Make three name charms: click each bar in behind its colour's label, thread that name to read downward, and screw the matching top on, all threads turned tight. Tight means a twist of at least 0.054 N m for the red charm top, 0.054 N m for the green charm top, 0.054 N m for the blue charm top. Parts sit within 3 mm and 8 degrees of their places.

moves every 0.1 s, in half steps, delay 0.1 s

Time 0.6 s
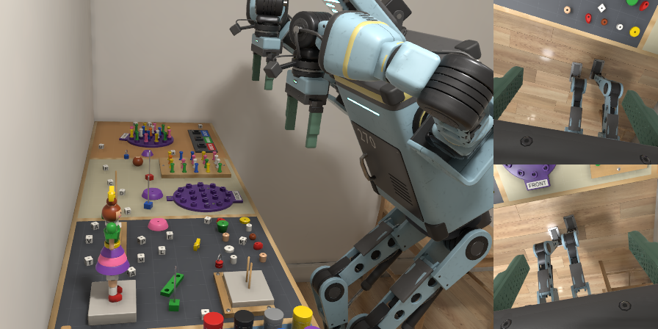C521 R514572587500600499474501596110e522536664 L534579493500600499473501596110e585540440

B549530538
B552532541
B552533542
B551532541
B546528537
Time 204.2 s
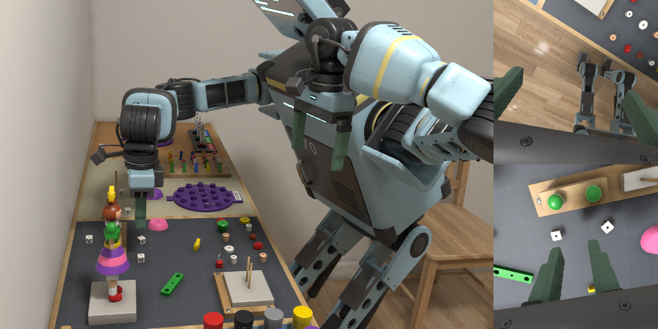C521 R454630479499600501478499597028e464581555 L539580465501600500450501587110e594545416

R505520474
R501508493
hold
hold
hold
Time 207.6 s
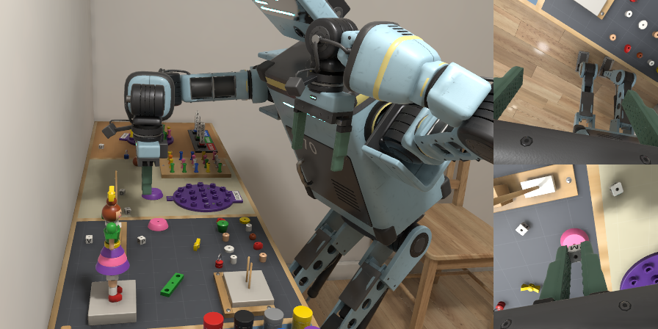C521 R450624521499600500476500597013e448581597 L539580466501600500450501587110e594545416

R495486610
R497488612
R497488612
R498490610501502498500e522490608
R500492611e531484610
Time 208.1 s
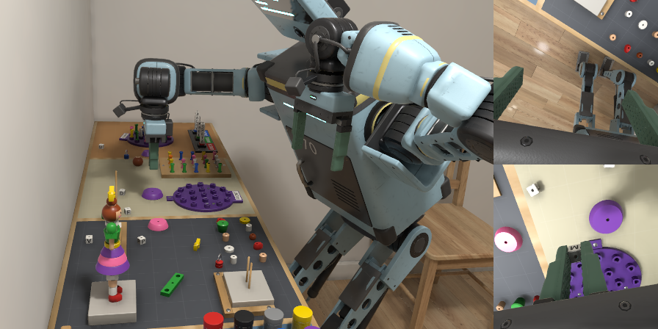C521 R449621551500600500477500597013e451580626 L539580466501600500450500587110e594545416

R502492611
R502492611
R504492609
R505494611
R508494610
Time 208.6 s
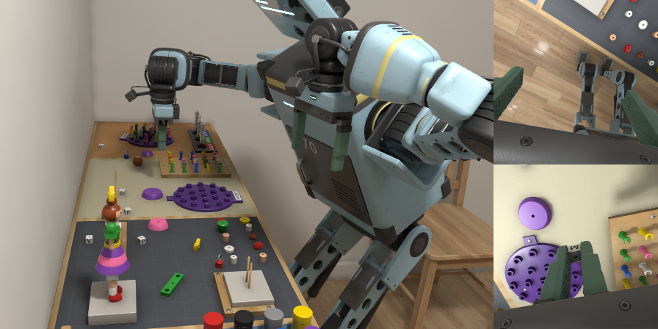C521 R450619578500600500477500597013e461577650 L539580466501600500450501587110e594545416

R508494610
R511494610500502500500
R511494610
R512496608e604480568
R514496609
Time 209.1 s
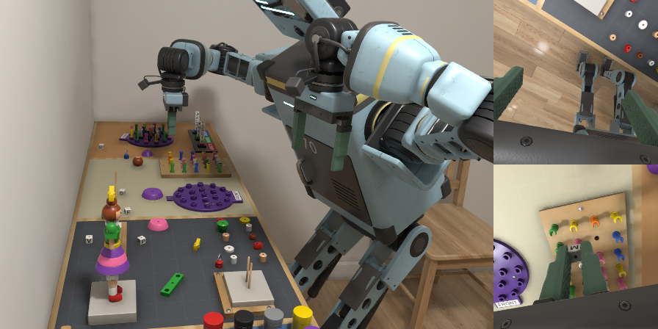C521 R454617611500600499478501598013e491570678 L539580466501600500450500587110e594545416

R515496611
R516496609
R518498608503502500500
R519498609e595494518
R519500609
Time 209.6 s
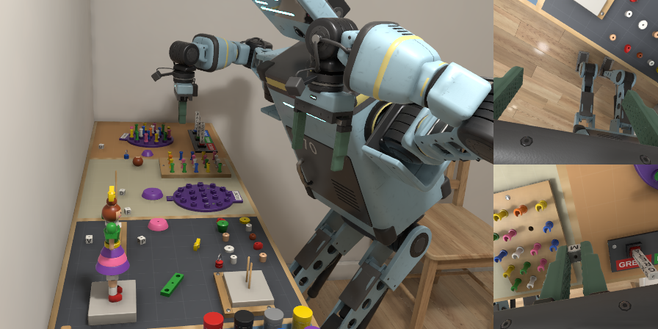C521 R458617638501600500479500598013e515565686 L539580466501600500450500587110e594545416

R522500608500500500500
R523500607
R525500605e564498496
R525502605e556504496
R524506600e549506495
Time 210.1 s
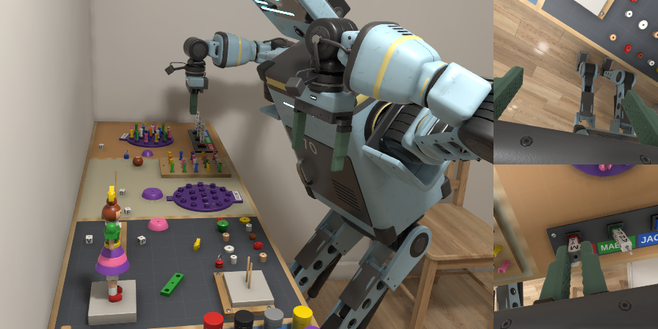C521 R466617670500600499479501598013e540565687 L539580466501600500450501587110e594545416

R519512576e534504496
R513516551501502498500
R508512526
hold
hold
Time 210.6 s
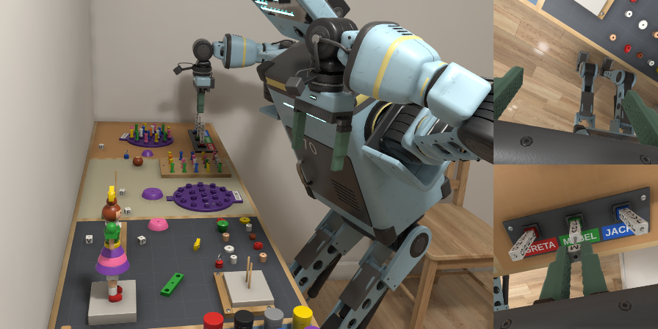C521 R469620682501600499480501598013e545565686 L539580466501600500450501587110e594545416

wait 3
R498500499
hold
R498500499
hold
hold
R500506500
R503514500500500503500
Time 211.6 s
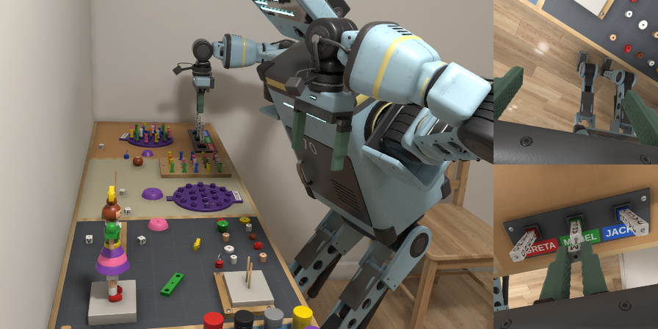C521 R469620682501600499480501598013e545565686 L539580466501600500450501587110e594545416

R503516500
R502512501
R499512502
R500514500
R500510500
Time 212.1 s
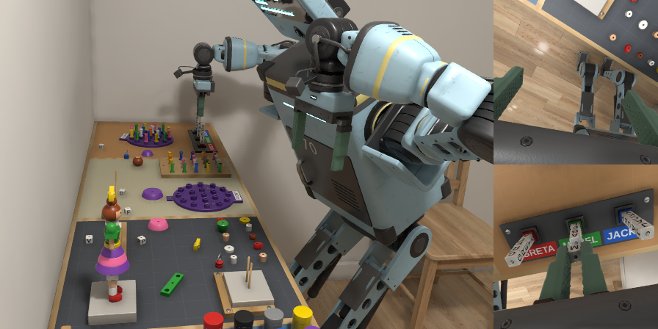C521 R469623682500600499480500598013e546566686 L539580466501600500450501587110e594545416

hold
hold
hold
R500510500
R501518498
R501514498
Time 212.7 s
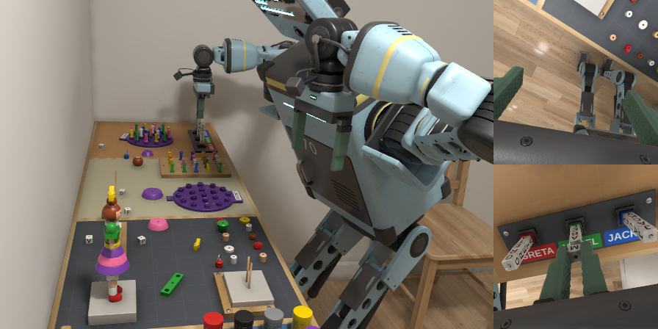C521 R469625682500600500480500598013e546566686 L539580466501600500450501587110e594545416

R500506500500500500515
R500502500
hold
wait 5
R502500501
hold
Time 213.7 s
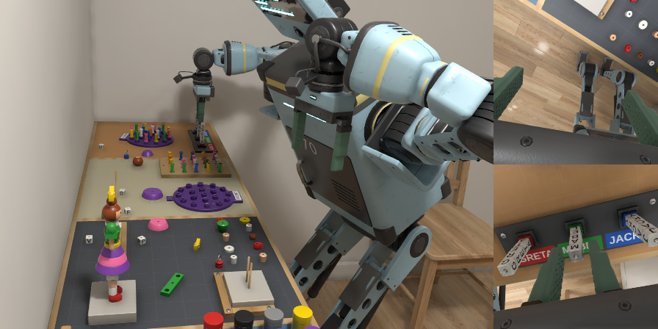C521 R469627682500600500480500598028e546566686 L539580466501600500450501587110e594545416

hold
hold
R494472495500498500500e492502501
R485448486500496500500
R465454463500492500500
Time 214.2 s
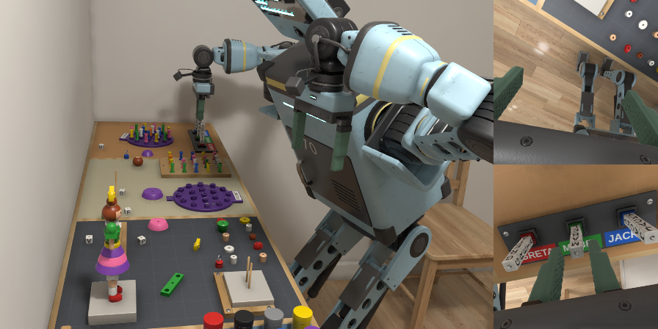C521 R468622681500600500479500598028e545566686 L539580466501600500450501587110e594545416

R445472440500488500500
R434488428498486499500e419502506
R431496426498486499500e412508502
R432500427500488500500e413510498
R434502428502488501500
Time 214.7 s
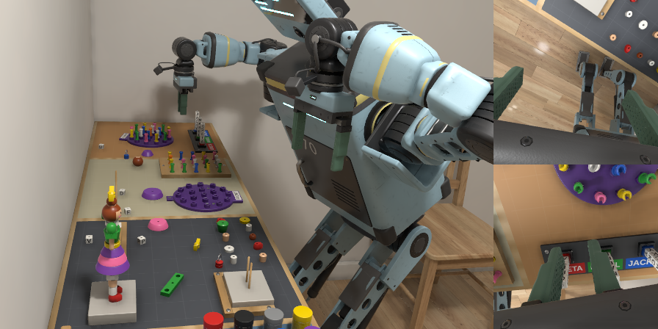C521 R451618663500600499467501594028e523566687 L539580466501600500450501587110e594545416

R434506428500486500500
R432510427500486500500
R433512430500486500500
R434516428500486500500
R434520428500488500500
